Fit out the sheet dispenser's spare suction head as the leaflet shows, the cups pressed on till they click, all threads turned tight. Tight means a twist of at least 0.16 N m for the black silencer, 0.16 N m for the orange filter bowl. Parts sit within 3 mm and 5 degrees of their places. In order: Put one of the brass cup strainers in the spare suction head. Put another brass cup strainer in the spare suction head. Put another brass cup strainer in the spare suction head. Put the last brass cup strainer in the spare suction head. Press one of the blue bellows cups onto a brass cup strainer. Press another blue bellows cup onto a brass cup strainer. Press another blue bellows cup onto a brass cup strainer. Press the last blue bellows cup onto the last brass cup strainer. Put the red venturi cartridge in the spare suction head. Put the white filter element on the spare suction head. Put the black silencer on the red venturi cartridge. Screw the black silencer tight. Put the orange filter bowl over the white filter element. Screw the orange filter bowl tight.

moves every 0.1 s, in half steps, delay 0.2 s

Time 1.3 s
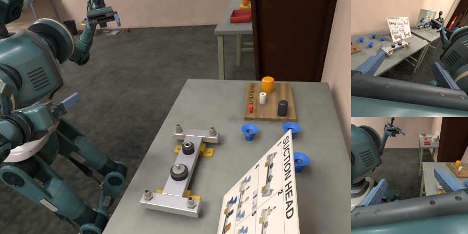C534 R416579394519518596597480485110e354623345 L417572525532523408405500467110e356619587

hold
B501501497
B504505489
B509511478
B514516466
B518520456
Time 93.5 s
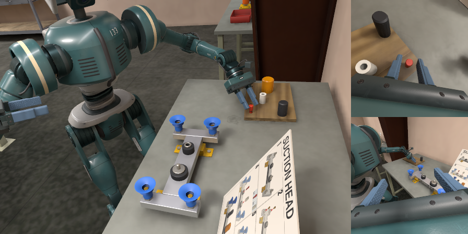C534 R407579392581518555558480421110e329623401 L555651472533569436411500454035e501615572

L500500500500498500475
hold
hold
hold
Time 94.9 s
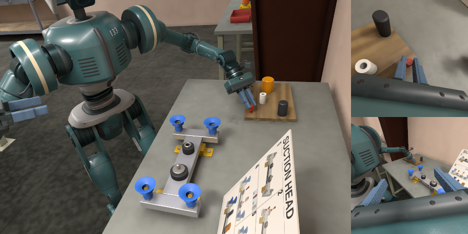C534 R407579392581518555558480421110e329623401 L555651472534569436412500453016e501615572

L495468496500502500500
L472448479500506500500
L447430461500510500500
L432422450502514501500
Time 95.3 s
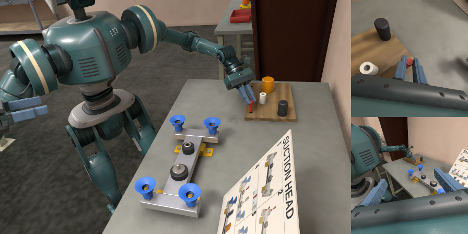C534 R407579392581518555558480421110e329623401 L554645471533569436411500454016e502614573

L427428448502514501500
L422434443500514500500
L420444443500512500500
L417456441500512500500
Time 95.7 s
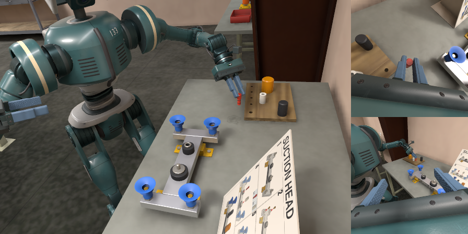C534 R407579392581518555558480421110e329623401 L539629460527570434407500462016e510608569

L412468437500514500500
L409482433500514500500
L408494432500514500500
L408510432500514500500
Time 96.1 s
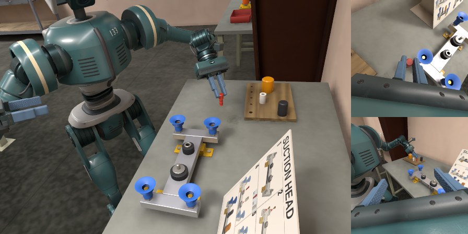C534 R407579392581518555558480421110e329623401 L521620447521570432404501471016e519609556

L408522432500514500500
L414532438500514500500
L423538446500512500500
L443532461499510502500
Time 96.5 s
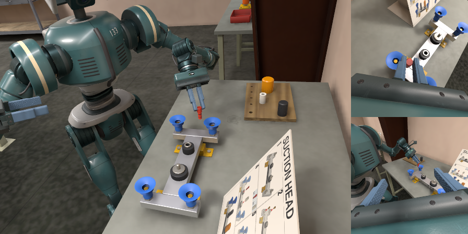C534 R407579392581518555558480421110e329623401 L503622434515570430402500480016e520622532

L467520476499506502500
L485512489
hold
hold
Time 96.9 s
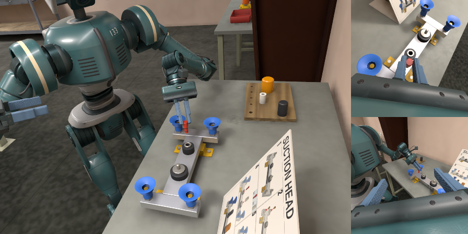C534 R407579392581518555558480421110e329623401 L490629425509570429401500487016e516628521

hold
hold
L501500474
L501502448
L502502446
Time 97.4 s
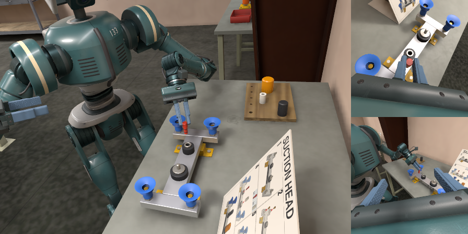C534 R407579392581518555558480421110e329623401 L490629425509570429401500487016e515629521

L502502461
L503506479
L502510490
L499514497
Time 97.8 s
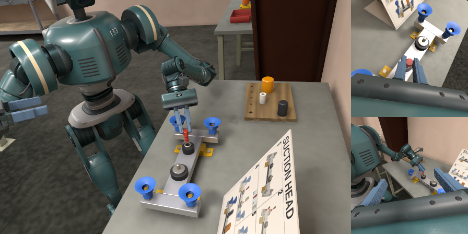C534 R407579392581518555558480421110e329623401 L490629415509570429401499487016e514629512

L498514499
L500510500
L502506501501500498500
hold
